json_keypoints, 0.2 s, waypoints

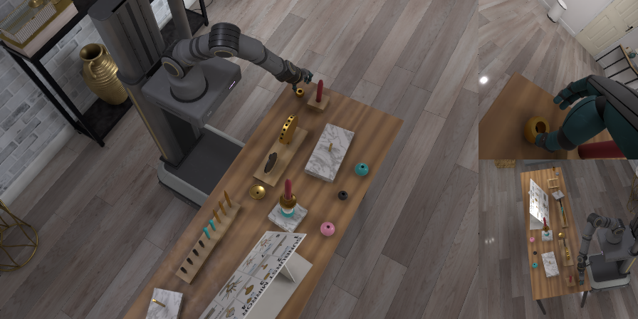R 386 290 792, 0 0 -100, 25 97 0, 49, tips 12 8 104, 18 70 105, 4 70 105. Base. Camera 851 -629 2103, -33 34 -88, 83 55 -10
{"arm": {"points": [386.5, 290.2, 912.0, 377.5, 256.5, 792.0, 395.2, 323.7, 791.9], "thumb": [12.4, 8.3, 104.4], "index": [17.7, 70.4, 105.4], "middle": [3.5, 70.4, 105.3]}, "base": [0.0, 0.0, 0.000]}

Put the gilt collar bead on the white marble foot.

{"arm": {"points": [387.3, 281.0, 908.0, 378.5, 247.5, 787.9, 396.4, 315.0, 788.1], "thumb": [12.3, 8.0, 104.4], "index": [17.7, 71.7, 105.4], "middle": [3.5, 70.5, 105.3]}, "base": [0.2, 0.0, 0.001]}
